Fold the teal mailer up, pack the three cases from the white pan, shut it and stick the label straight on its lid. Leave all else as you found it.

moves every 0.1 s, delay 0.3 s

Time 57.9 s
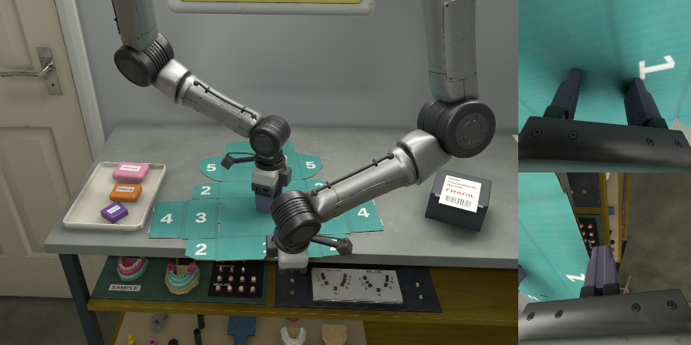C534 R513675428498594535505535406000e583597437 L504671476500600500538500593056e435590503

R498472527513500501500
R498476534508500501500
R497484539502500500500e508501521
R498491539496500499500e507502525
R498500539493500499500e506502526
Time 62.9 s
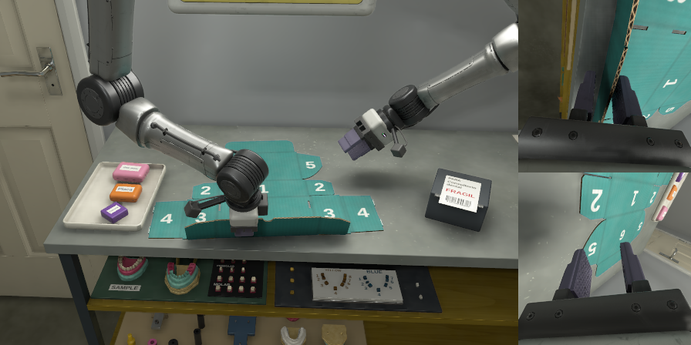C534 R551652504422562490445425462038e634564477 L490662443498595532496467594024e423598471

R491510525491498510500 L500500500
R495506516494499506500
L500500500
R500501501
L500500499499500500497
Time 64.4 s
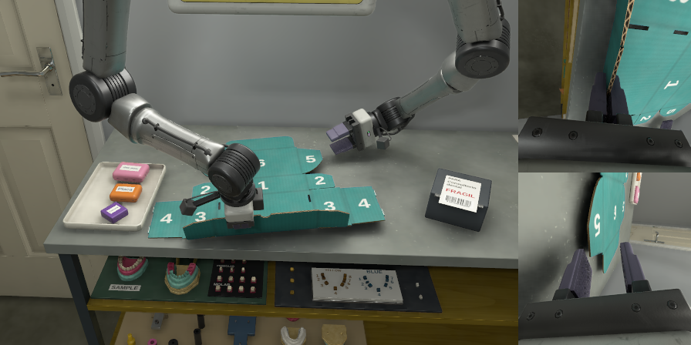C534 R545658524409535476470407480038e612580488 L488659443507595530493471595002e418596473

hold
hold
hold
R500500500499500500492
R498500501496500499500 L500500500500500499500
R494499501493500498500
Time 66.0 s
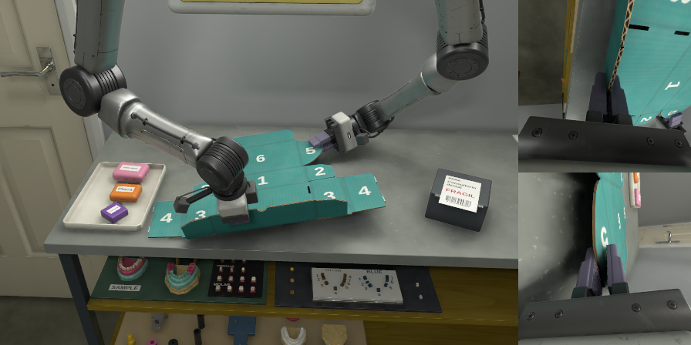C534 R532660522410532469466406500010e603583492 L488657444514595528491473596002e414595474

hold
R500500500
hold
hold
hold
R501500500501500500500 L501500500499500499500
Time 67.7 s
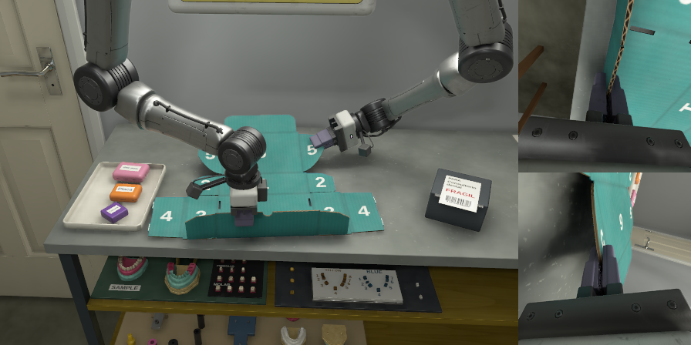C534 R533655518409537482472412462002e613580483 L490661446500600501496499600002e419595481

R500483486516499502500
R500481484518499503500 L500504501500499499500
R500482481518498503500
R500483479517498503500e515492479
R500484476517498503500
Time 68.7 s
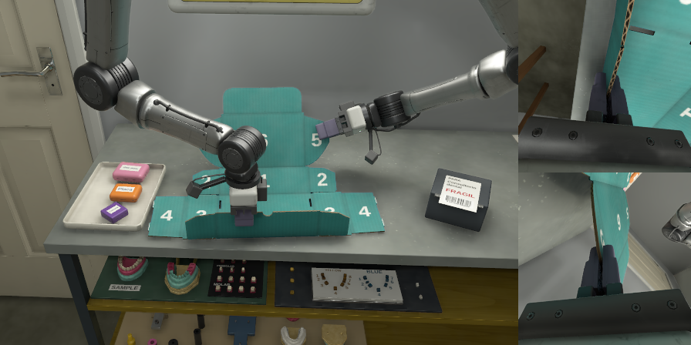C534 R534639505406535503478448418002e628573461 L490661446500600501496499600002e419595482

R501494461513496502500e505494472
R501499459512496502500e503494473
R501504459510496502500
R501512458509496501500
R501519461508496501500
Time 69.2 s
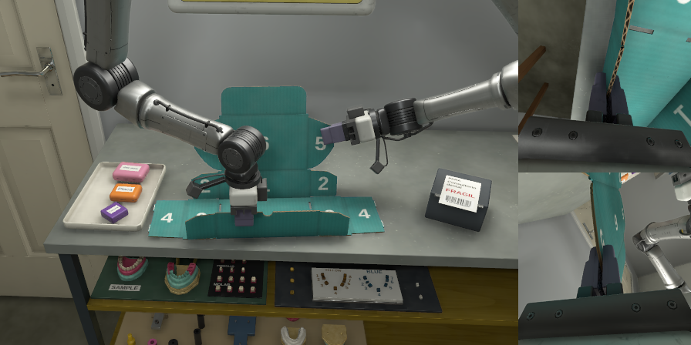C534 R535633488405530508484476404002e631570444 L490661446500600501497499600002e419595482

R501523468507497501500
R500521479507499501500
R500513490
R499509497
hold
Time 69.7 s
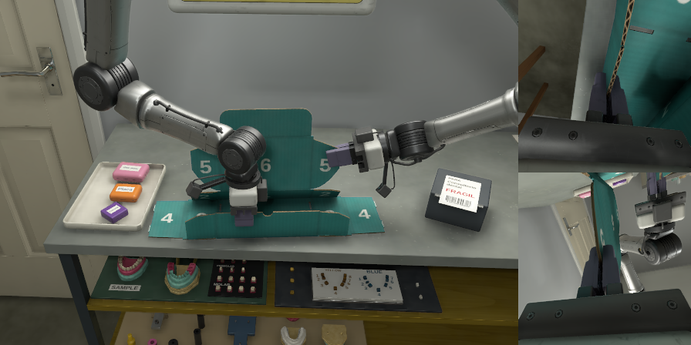C534 R535638471404527507491492401002e628570432 L490661446500600501496499600002e419595482

hold
hold
R499504506496499500500
R498500514492498499500
R498496523487496499500e507503534
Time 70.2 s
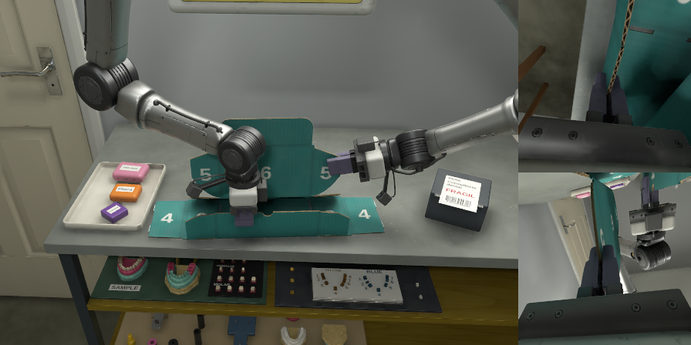C534 R535639468404526507492497400002e627570429 L490661446500600501496499600002e419595482

R497493529485496499500e506503540
R497493534484495500500e502504540
R497497534483495500500e497507538
R497501534483496501500e492510535
R497504533483496501500
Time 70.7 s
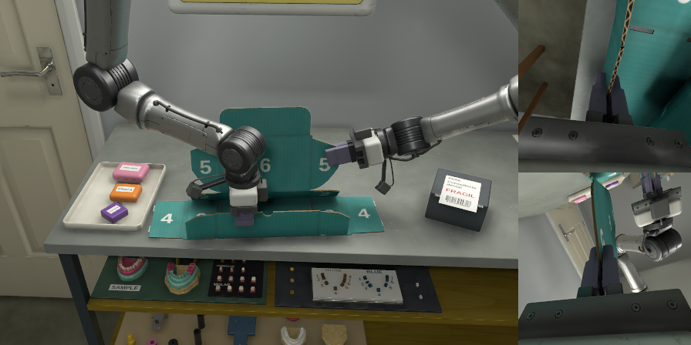C534 R535636478404527495499477403002e630571446 L490661446500600501496499600002e419595482

R497507532483497501500
R497510529483497501500
R497512526483497501500
R497513525484497501500
R497512520486498501500
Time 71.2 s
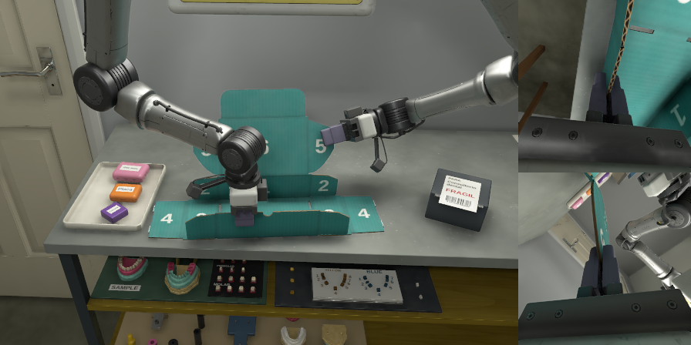C534 R534636495405520478509447415002e625577464 L490661446500600501496499600002e419595482

R497510514490498501522
R498506507495499500500
hold
hold
hold
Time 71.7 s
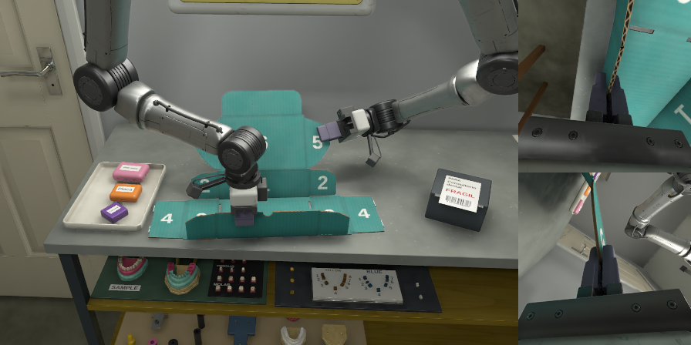C534 R534641505405511469514429431002e616582473 L490661446500600501496499600002e419595482

hold
hold
hold
hold
hold
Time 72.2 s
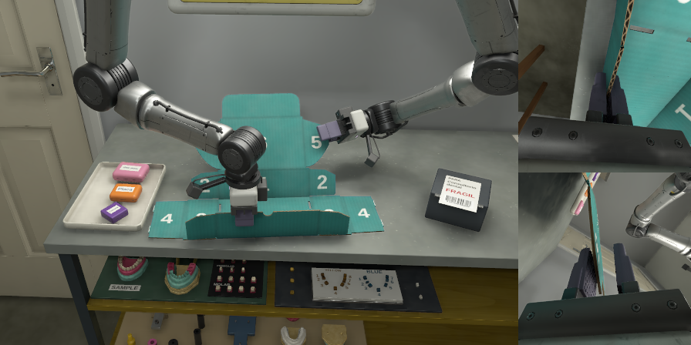C534 R533642505405511470514429431024e616582473 L490661446500600501495499600002e419595482

R501500501
R505500503498501499500
R511500506496502497500
R517501509494503496500e509492504
R519501511493504495500
R518501509494504496500
R513500507496503497500
R507500504
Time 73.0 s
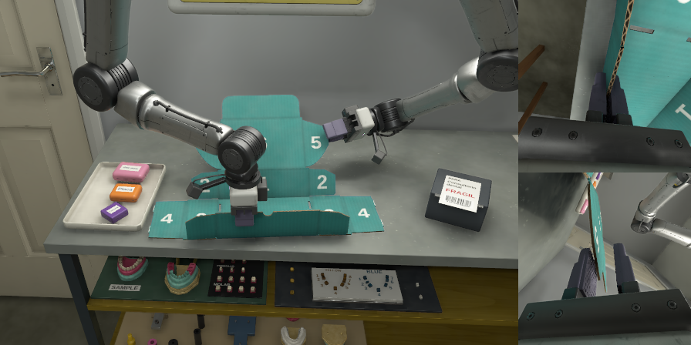C534 R540642509405514473507423437024e619579474 L490661446500600501495499600002e419595482

hold
hold
hold
Re498502497
Re495506489
Re492510483
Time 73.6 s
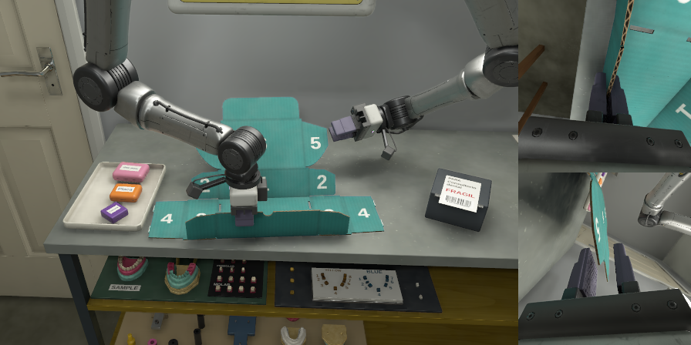C534 R543642510405515475503420440024e621578474 L490661446500600501495499600002e419595482

Re490512482
Re489512482
Re487512482
Re485512482
Re484512482
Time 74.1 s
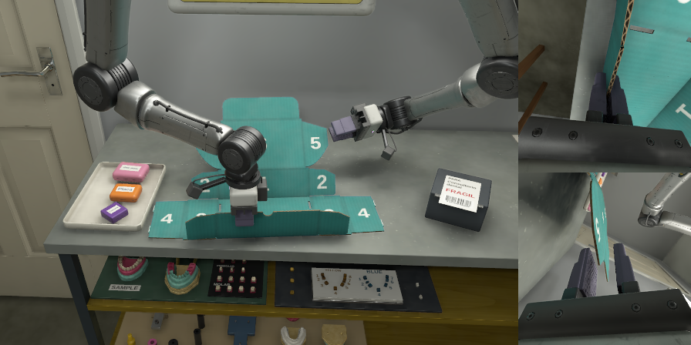C534 R543642510405515474503420440024e618581468 L490661446500600501495499600002e419595482

Re483513483
R500500500498501499476e485510485
R501502500495503496500e494504489
R503504499492506493500
R505506499490508491500
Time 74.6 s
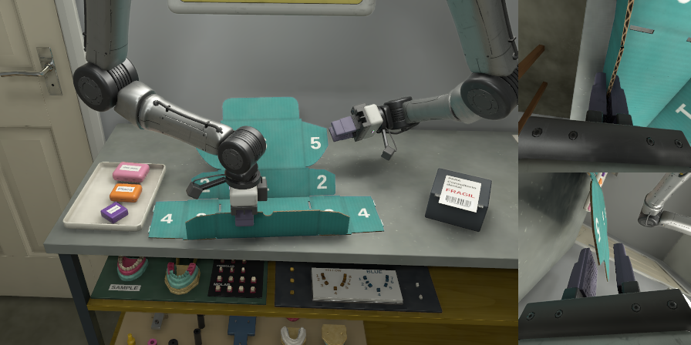C534 R543642510405515475503420440024e610588459 L490661446500600501495499600002e419595482

R506507498488510490500
R506507499488510489500
R506507498487510488500
R505507499487510489500
R506508498488510489500
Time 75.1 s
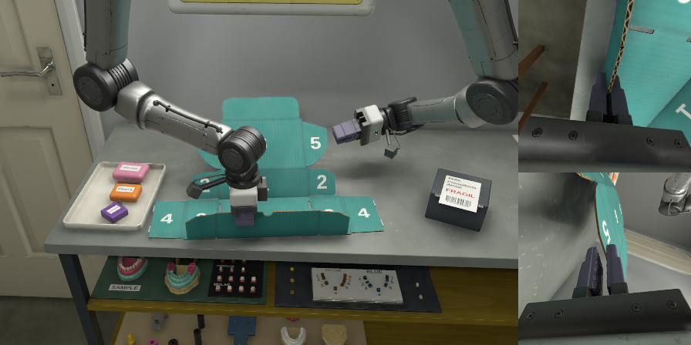C534 R546645510405527485481411458000e611587452 L490661446500600501495499600002e419595482

R506509497488510488500
R505509495488510487500
R504509492489510487500
R502511488491508485500
R499515482495505483500
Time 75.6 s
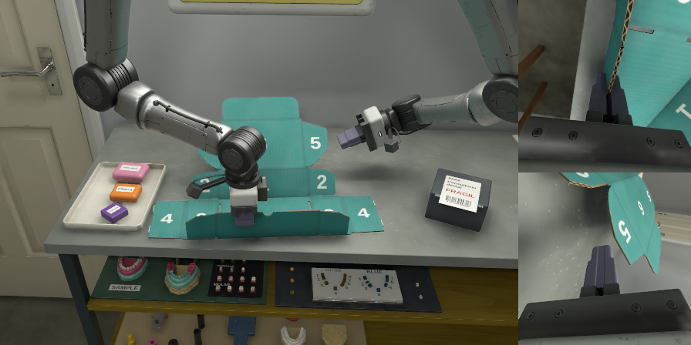C534 R549649508411545494456411485000e616583448 L490661446500600501495499600002e419595482

R491520479498503483500
R480527480500501487500
R475528482501500491500
R485520477500500495500
R497510470500500495500
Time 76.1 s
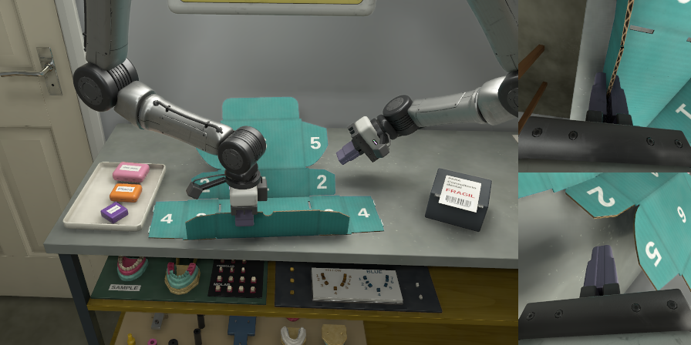C534 R545659499426567497433426498000e618582445 L490661446500600501495499600002e419595482

R502504465500500491500
R497505461500499487500
R490503469501500483500
R486501479502500481500
R483502484504500481500
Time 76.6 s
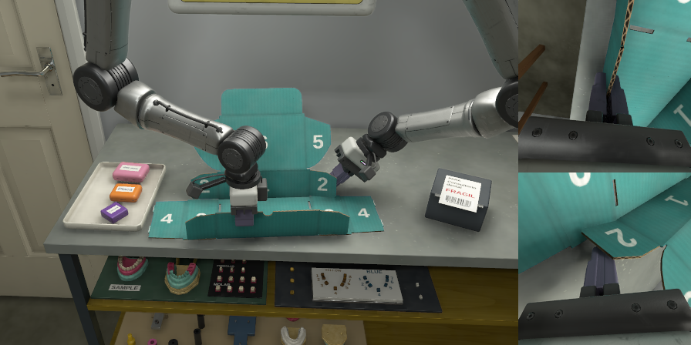C534 R541665486435576496424435498000e616583439 L490661446500600501495499600002e419595482

R483502489506500481500
R484502493507501480500
R486502496507502481500
R488501498508502481500
R488501499508502482500
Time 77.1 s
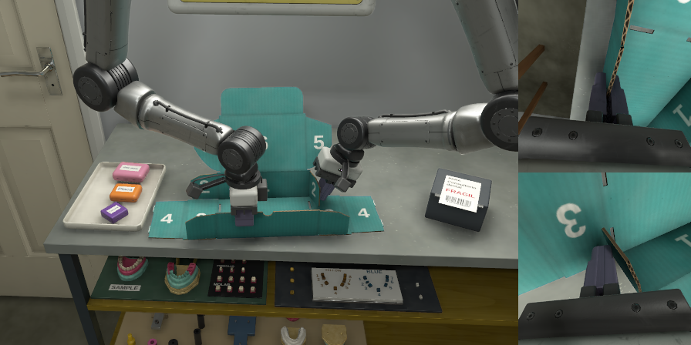C534 R533666476463593502407463495000e605586427 L490661446500600501495499600002e419595482

R483502499508502484500
R479501502507501487500
R476501507504500492500
R479500510
R488500507
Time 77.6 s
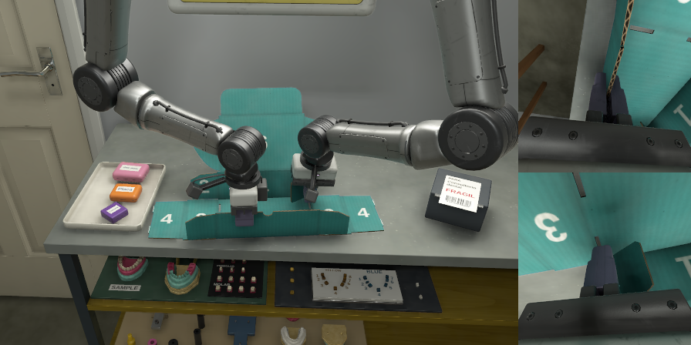C534 R524666476497598517400497496000e582591417 L490661446500600501495499600002e419595482

hold
hold
R504498498
R511491495
R517481492
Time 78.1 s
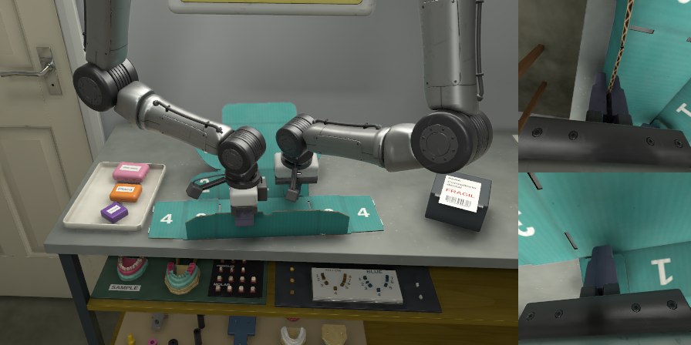C534 R518666478499598519400500496000e576593419 L490661446500600501495499600002e419595481

R520468492498500500500
R520464487496500500500
R518471474494500499500
R514482459492500499500
R512490451491500499500e517479476
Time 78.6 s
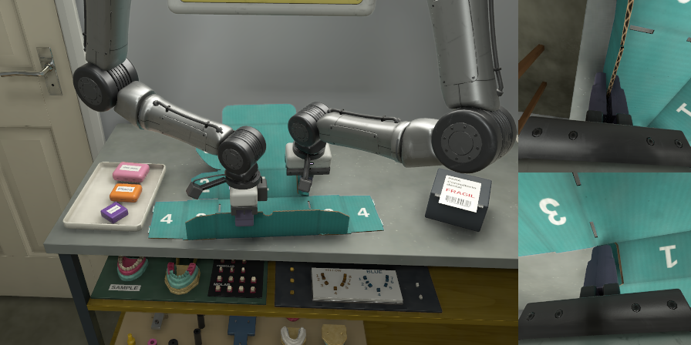C534 R525656475499599517400500496000e582590414 L490661446500600501495499600002e419595482

R513496449492500499500e519477478
R518501450493500500500
R521510457495500500500
R522525472
R517536487
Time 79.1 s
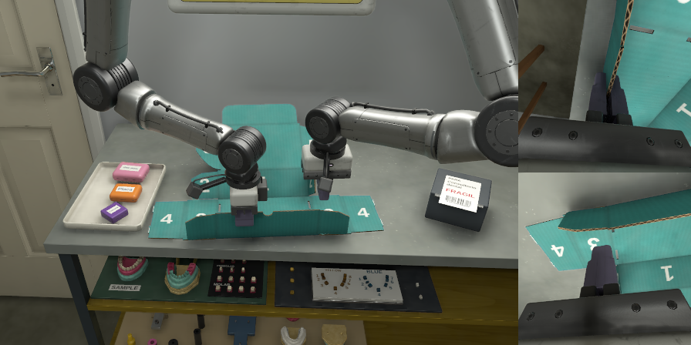C534 R534649449500600502400500496000e594576400 L490661446500600501495499600002e419595481

R510538500
R504531512
R501517524
R498504531
R490500532e492517519
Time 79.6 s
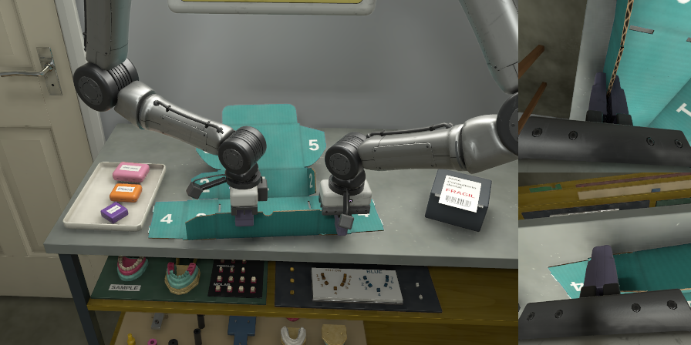C534 R541664442500600500400500496000e597575400 L490661446500600501495499600002e419595481

R481499528
R473499521
R469499513
R467500504
R468500496
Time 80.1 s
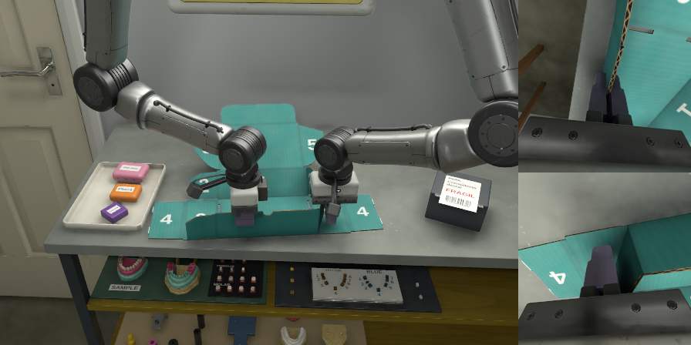C534 R536666457500600500400500496000e593583409 L490661446500600501494499600002e419595481

R473500489
R482500487
R492500492
R499500497
hold
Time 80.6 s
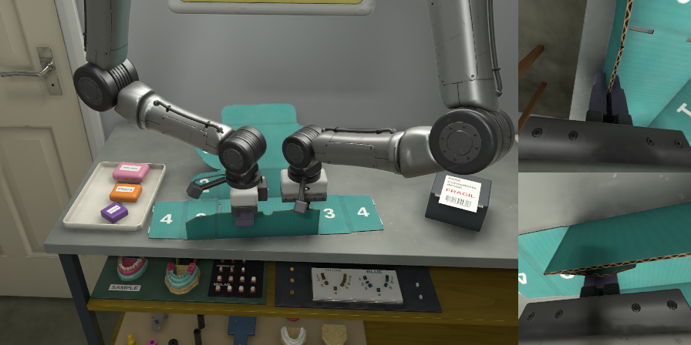C534 R520666456500600500400500496000e578588409 L490661446500600501495499600002e419595481

R503497502
R510489507
R517478511
R520465511e522493499
R518461513500500500540
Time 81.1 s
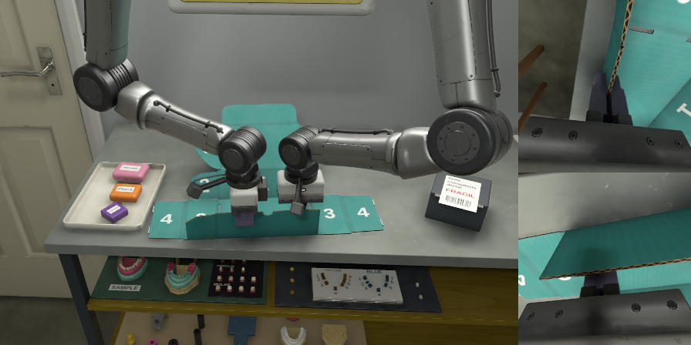C534 R521664457500600500400500496000e580587409 L490661446500600501495499600002e419595481

R511471517500500500540
R504485518500500500540
R501495512500500500540
R501499504500500500540
R500500500500500500540
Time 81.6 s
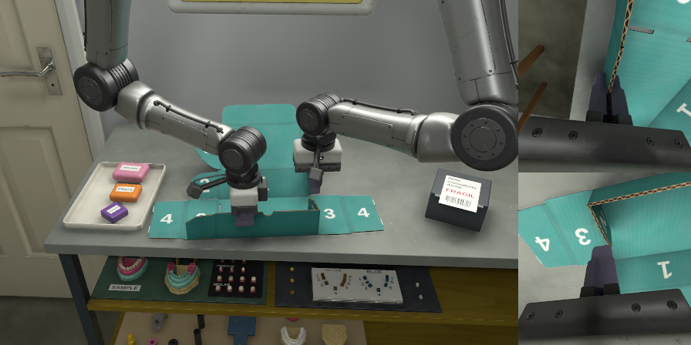C534 R528650463500600500400500496000e587585409 L490661446500600501495499600002e419595481

R500500500500500500538
hold
hold
hold
hold
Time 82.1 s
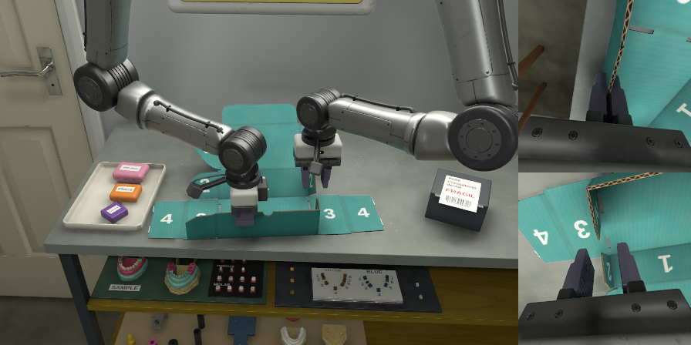C534 R528649465500600500400500496041e587586411 L490661446500600501495499600002e419595481

R500508510500500499472
R500516521
R499523532
R500526535
R500526528
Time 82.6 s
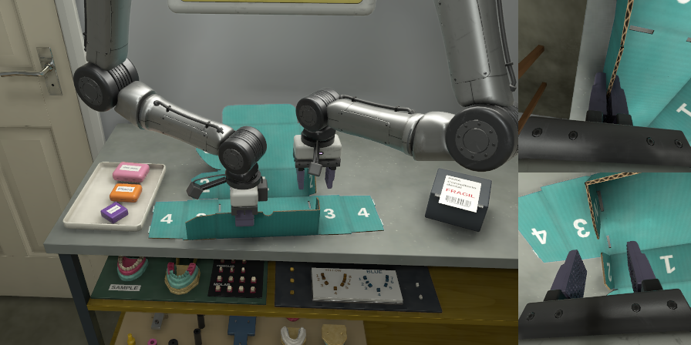C534 R528652469501600500400501496048e585588414 L490661446500600501495499600002e419595481

R500523516
R501520503
R501516496
R501511487
R501508481
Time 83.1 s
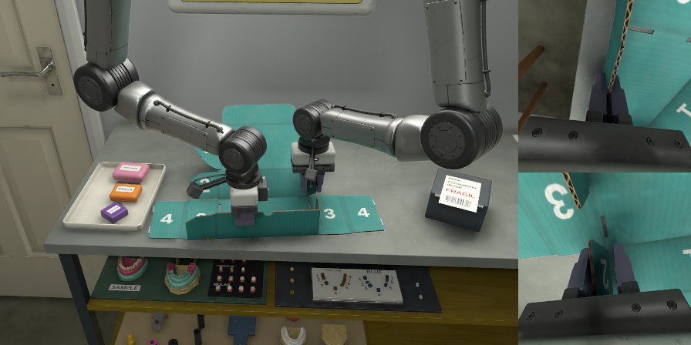C534 R528664481501600500400501496024e581593423 L490661446500600501495499600002e419595481

R501509478
R501509479500500500488
R500510479e504496492
R499511481499499500476
R500509490
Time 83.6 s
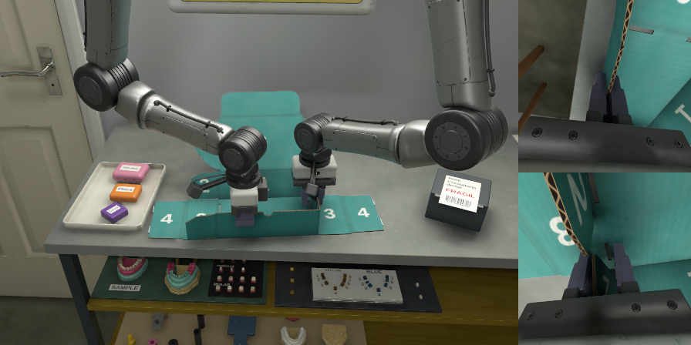C534 R529668473500600501400500496024e582592420 L490661446500600501495499600002e419595481

R501508492
hold
R500508492
hold
hold
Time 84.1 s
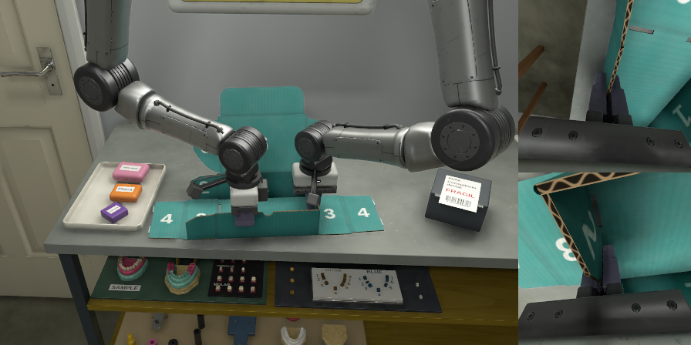C534 R528669469500600502400500496002e583590417 L490661446500600501495499600002e419595481

R501506497
R501505502497500500524
R502505503
hold
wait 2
R501504501498500499500
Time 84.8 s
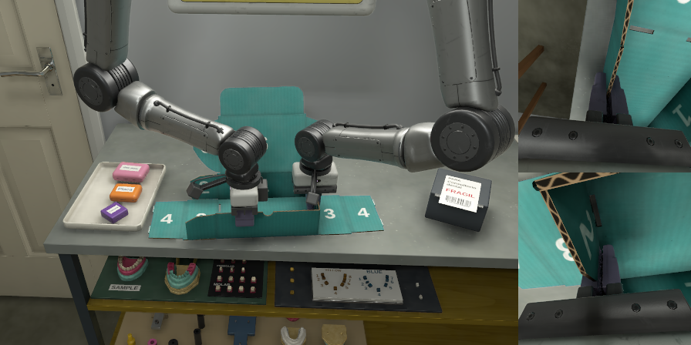C534 R529669469500600502400500496005e583591417 L490661446500600501495499600002e419595481

R501504501
R501504501
R501505501
R501508499
R501513498
R501516497
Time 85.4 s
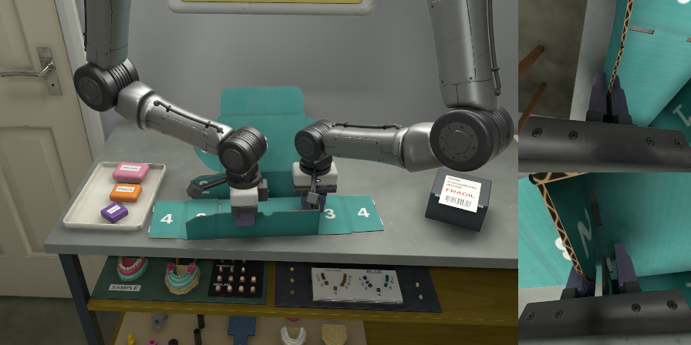C534 R529670470500600501400500496026e583591418 L490661446500600501495499600002e419595481

R501519498
R502521500
R502523499
R501519499
R499500501500500500500 L499500501500500499500
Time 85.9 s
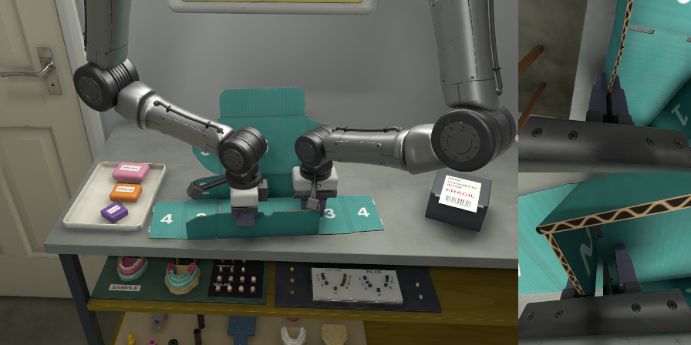C534 R528671468500600503400500496026e582590416 L490661446500600501495499600002e419595481

hold
hold
hold
hold
R500502500498500500486
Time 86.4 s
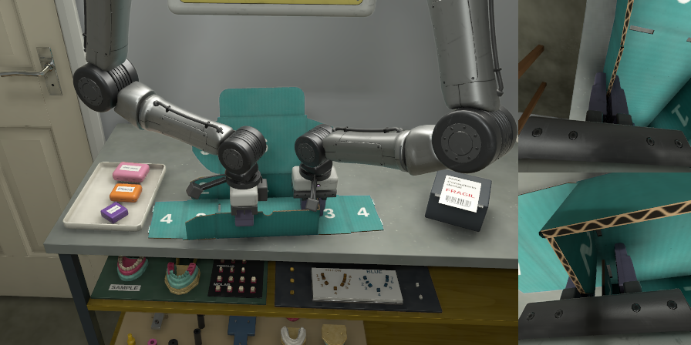C534 R528671468500600505400500496026e583590415 L490661446500600501495499600002e419595481

R501503500496500500500
R501504500495499499500
R501505501496499499500
hold
R501504502498500500482 L499500499
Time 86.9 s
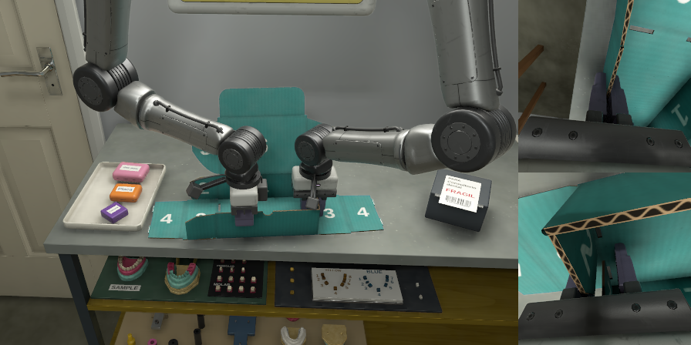C534 R528671467500600501400500495026e582590416 L490661446500600502494498600002e419595481

hold
hold
hold
hold
hold
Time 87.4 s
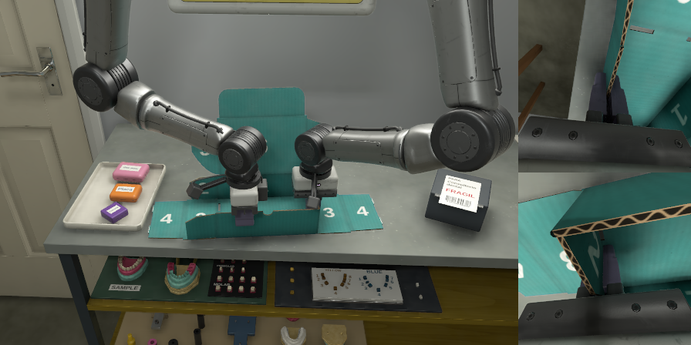C534 R528671467500600500400500495003e583590416 L490661446500600502494498600002e419595481

L499500499499501500515
hold
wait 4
L500493501
L500481502
L497474503500496500482
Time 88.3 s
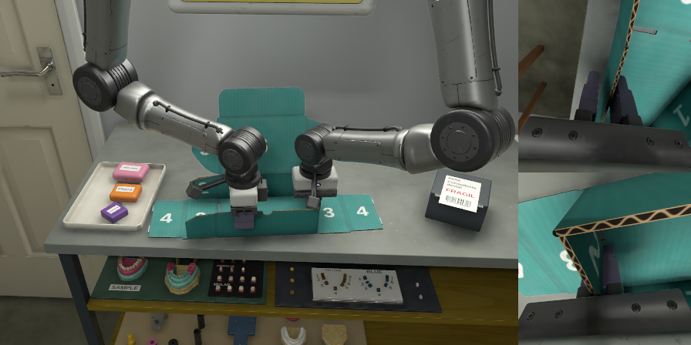C534 R528671467500600500400500495003e582590416 L490661446500600501495499600017e419595481

L492473503500491498500
L487480503500486497500
L484489504499483496500e474490494
L483495504498482495500e472488494
L482497504498481495500e471487491
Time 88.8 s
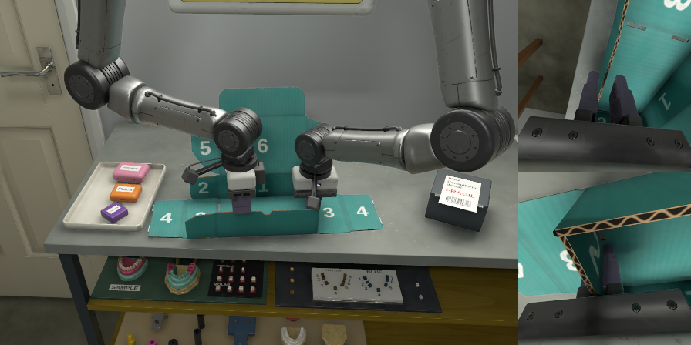C534 R528671467500600500400500495003e582590416 L488650447502600501486499599013e415594481

L482497504498481495500e472487489
L483497505498481495500e473486490
L483498505498482495500
L483498506497482495500
L483499507497482494500
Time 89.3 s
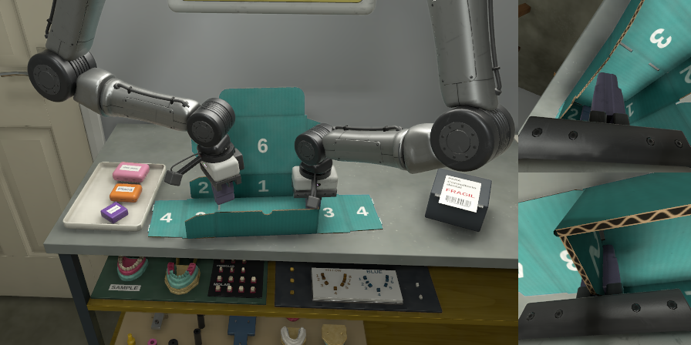C534 R528671467500600500400500495003e582590417 L478647449511599499451506587000e397586476

L484499508497482494500
L484499508496482494500
L485499509495482494500
L485500510495482493500
L485501511495483493500e481481498
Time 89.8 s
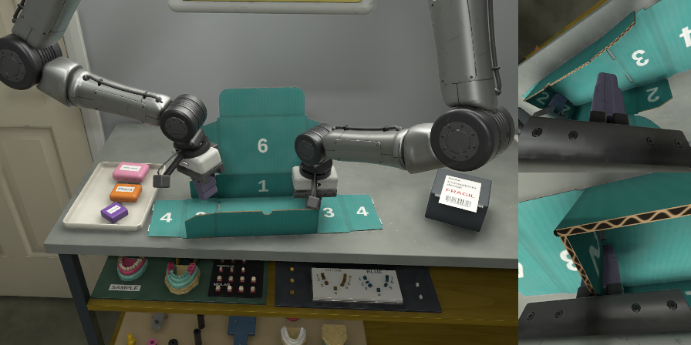C534 R528671467500600500400500495003e582590417 L470647452521598499428516568000e386579472

L484501510495483493500e482481498
L485501511495483493500
L485501510494483492500
L485501512494483492500
L485501512495483493500
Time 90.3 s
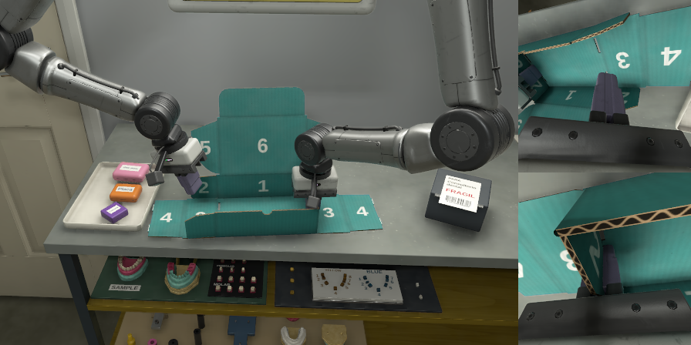C534 R528671467500600500400500495003e582590417 L462647457533594498413531539000e375569470

L486501512495483493500
L486501511495484493500
L488500509495486494500
L492500506497491496500
hold
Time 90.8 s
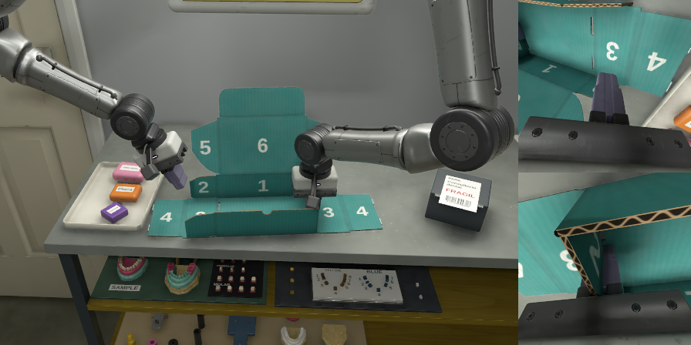C534 R528671467500600500400500495003e582590417 L454647464547588501412547504000e367558466

L499500501500499500500
hold
hold
L499505512501500496500
L499511525501501491500
L498516538501501487500
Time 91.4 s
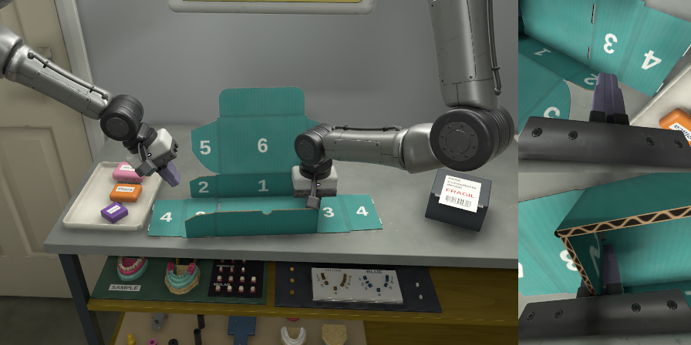C534 R528671467500600500400500495003e582590417 L452647466550587503413550495000e365556465

L500519544501501484500
L507525542501500485500
L515528532501500489500
L518525508
L514518488500500502500
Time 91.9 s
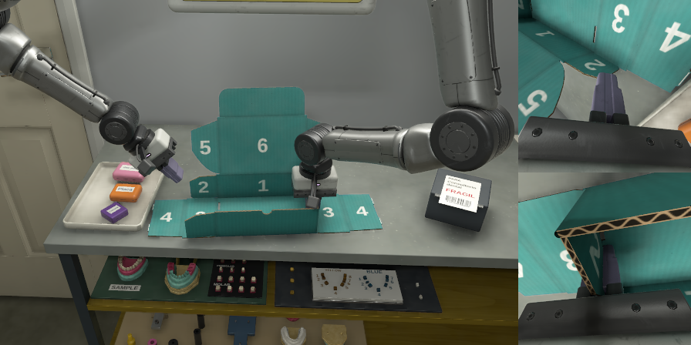C534 R528671468500600501400500495003e582590417 L452654479564577503424564496000e367558475

L509510474500500509500
L507504472499500514500e502508475
L509501473499500517500e505509480
L513501478499500519500e510513485
L517501484501500519500
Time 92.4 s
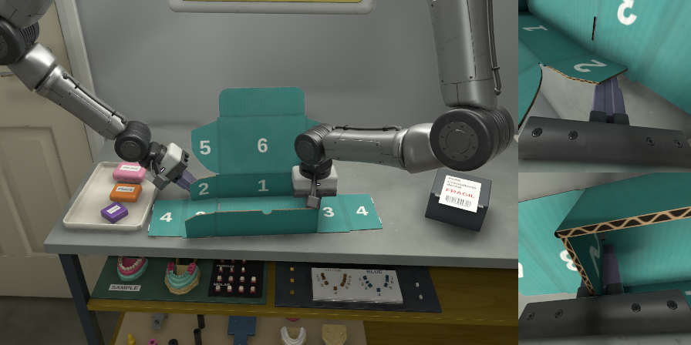C534 R528671468500600501400500494003e582590417 L460665480566575503425566497000e376569474

L518501489503500519500
L518501492504499519500
L517501495504499519500
L514502498505499519500
L513502500506498518500e529521495
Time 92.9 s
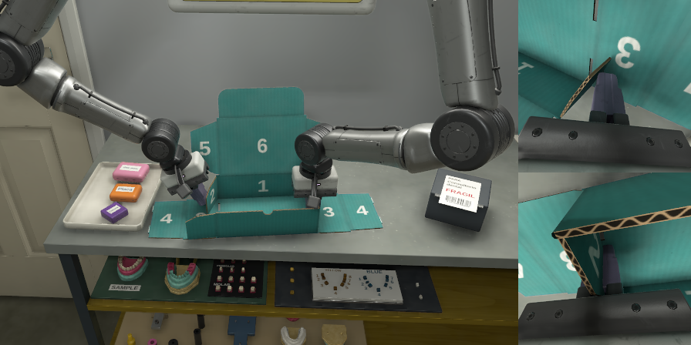C534 R528671468500600501400500494003e583590417 L467665471540592505408540497000e381576467

L516502502506498517500
L521501506506498515500
L522501511504499509500
L519500514502500504500
L511500511
